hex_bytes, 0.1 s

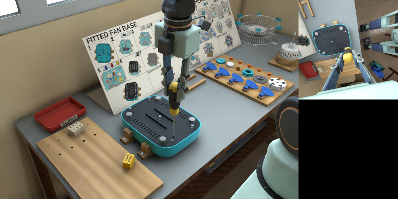R 63 438 634, 0 100 1, 72 0 -70, 31. Base. Camera 1469, -1 59 81, 100 1 0

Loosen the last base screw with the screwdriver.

7FC7FB824800800800D79800800800
